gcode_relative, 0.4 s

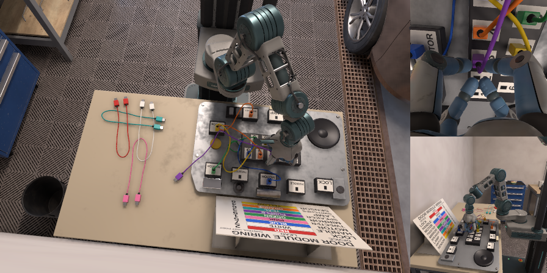R 470 251 80, -1 4 -100, -76 65 3, 21, tips 0 -27 155, 26 0 155, 0 13 151, -13 0 150. Base. Camera 830 6 1074, -38 -3 -93, -11 99 1

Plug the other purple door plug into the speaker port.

G91 G1 X9.4 Y-31.4 Z72.4 A9.2 B-10.5 C-10.7 S34.6
M100 (thumb) 0.0 -1.4 1.6
M100 (index) 2.8 0.0 2.0
M100 (middle) 0.0 12.4 5.3
M100 (ring) -11.9 0.0 5.3
